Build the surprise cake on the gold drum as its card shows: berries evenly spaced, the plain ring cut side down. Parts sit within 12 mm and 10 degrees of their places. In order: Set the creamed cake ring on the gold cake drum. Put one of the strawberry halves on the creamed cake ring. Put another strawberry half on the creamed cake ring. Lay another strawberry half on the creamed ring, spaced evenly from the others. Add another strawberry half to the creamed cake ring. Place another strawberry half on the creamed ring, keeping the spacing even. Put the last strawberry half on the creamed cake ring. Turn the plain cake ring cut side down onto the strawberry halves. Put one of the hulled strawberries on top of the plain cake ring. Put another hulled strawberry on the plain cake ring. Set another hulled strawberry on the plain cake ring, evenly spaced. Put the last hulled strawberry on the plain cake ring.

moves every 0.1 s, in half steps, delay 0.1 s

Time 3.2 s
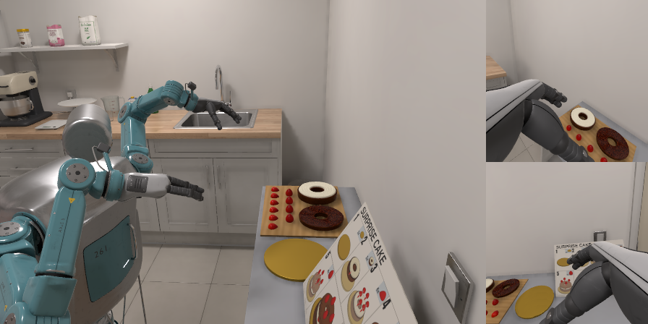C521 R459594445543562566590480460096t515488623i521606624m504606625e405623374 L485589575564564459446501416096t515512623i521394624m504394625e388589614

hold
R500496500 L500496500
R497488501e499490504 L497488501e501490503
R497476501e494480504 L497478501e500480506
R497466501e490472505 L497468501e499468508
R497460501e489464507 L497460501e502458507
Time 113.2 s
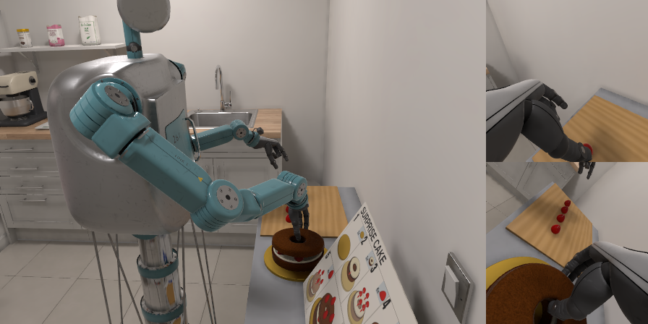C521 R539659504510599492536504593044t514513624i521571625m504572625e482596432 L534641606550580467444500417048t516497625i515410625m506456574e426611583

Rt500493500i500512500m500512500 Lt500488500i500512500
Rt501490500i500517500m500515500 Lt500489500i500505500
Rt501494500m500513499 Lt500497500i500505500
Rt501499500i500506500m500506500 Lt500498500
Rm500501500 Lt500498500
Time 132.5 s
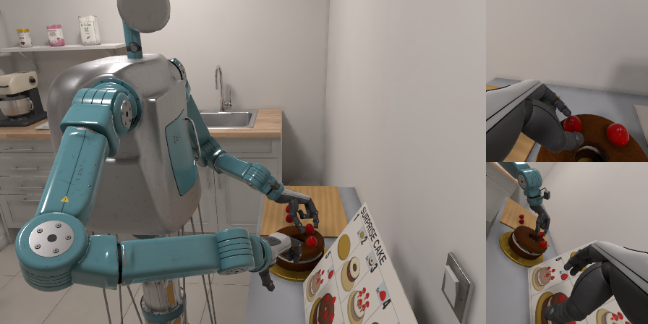C521 R516631420522594525562466571068t515505624i521589625m504589625e427578367 L546654502529581449414500450021t515478625i515427626m507456569e462613570

hold
Li500501500m500500501
hold
L500498500
hold
L502498500
L501486504
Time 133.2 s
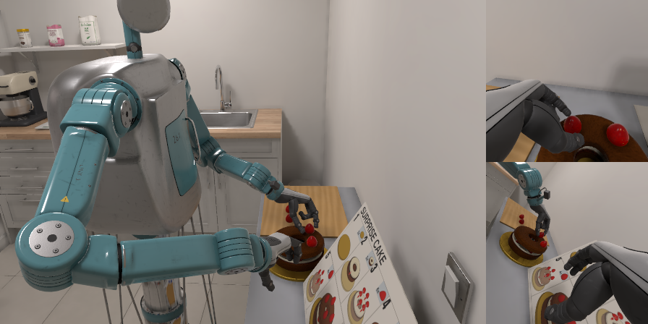C521 R516631420522594525562466571068t515505624i521589625m504589625e427578367 L546654502529581449414500450022t515479625i515427626m507456574e463613570

L498468508
L493462527500498500500
L487468561500492500500
L482486588500488500500e472486565
L479506600500486500500e464482571
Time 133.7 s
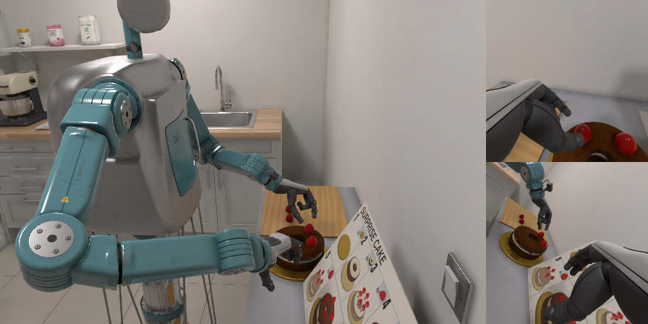C521 R516631420522594526562466571068t515505624i521589625m504589625e427578367 L544647508531581450415500448022t515479625i515427626m507456574e461612576

L480520604500486500500e458480568
L478526604501486502500e456478563
L479526602501486502500e457474559
L479526602500484500500e459472556
L479528602500484500500
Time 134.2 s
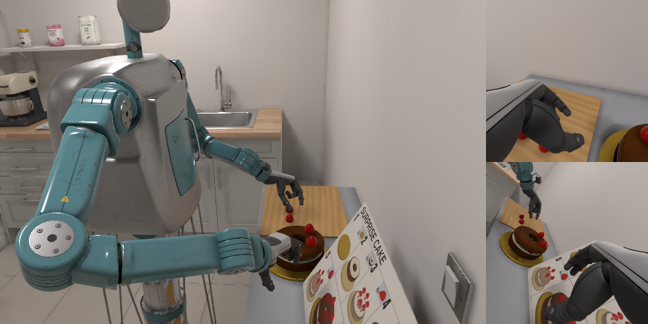C521 R516631420522594526562466571068t515505624i521589625m504589625e427578367 L538652538537582455423499436022t515479625i515427626m507456574e448605596

L479528602502486500500
L481526600502486500500
L480524598502486500500e470466538
L483522584500488500500e476470531
L488516565500490500500e483480520
